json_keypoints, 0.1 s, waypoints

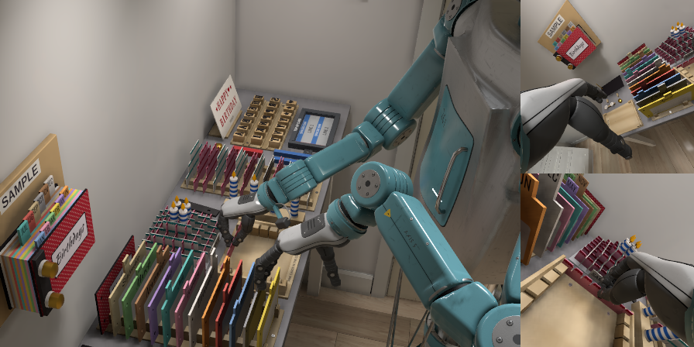R 505 -125 39, 13 -2 -99, 96 -25 13, 0, tips 15 40 124, 24 52 126, 6 53 125. L 390 230 267, 0 0 -100, -100 0 0, 96, tips 15 12 123, 21 -106 124, 4 -106 125. Base. Camera 480 1007 1016, -2 -82 -57, -100 0 3
{"right": {"points": [489.5, -122.3, 158.1, 495.6, -122.1, 37.8, 514.7, -127.2, 40.5], "thumb": [15.2, 40.3, 124.5], "index": [24.0, 52.1, 126.0], "middle": [6.0, 52.6, 124.8]}, "left": {"points": [390.5, 230.0, 386.6, 332.4, 230.0, 266.6, 448.4, 230.1, 266.6], "thumb": [15.2, 12.0, 123.1], "index": [21.2, -105.7, 124.2], "middle": [4.1, -106.2, 125.3]}, "base": [0.0, 0.0, 0.000]}

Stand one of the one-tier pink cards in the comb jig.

{"right": {"points": [489.7, -122.9, 156.5, 495.9, -122.7, 36.3, 515.1, -127.7, 38.9], "thumb": [16.3, 50.5, 121.1], "index": [22.6, 46.8, 124.1], "middle": [5.7, 47.8, 122.3]}, "base": [0.1, 0.6, 0.000]}
